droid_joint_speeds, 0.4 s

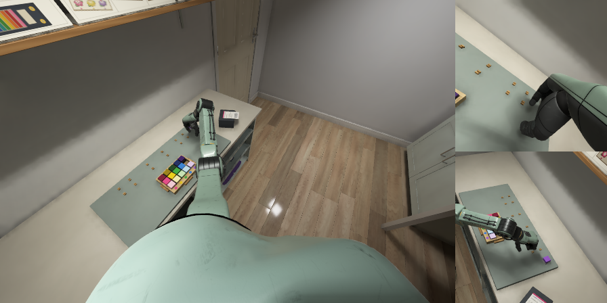R joints 20 48 55 27 -78 -48, 807 -155 98, 0 -1 -100, 88 47 0, 26, tips 20 25 148, 20 87 150, 8 52 89, -13 49 79. Torso joints 615. Base. Camera 96 -35 787, 54 -28 -79, -46 -89 0

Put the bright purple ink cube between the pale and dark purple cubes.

[-0.18, -0.01, 0.02, 0.00, 0.00, 0.01, 0.78, 0.000, 0.000, 0.000, 0.000, 0.000, 0.000, 0.000, 0.000, 0.000, 0.000, 0.000, 0.000, 0.000, 0.000, 0.000, -0.157]
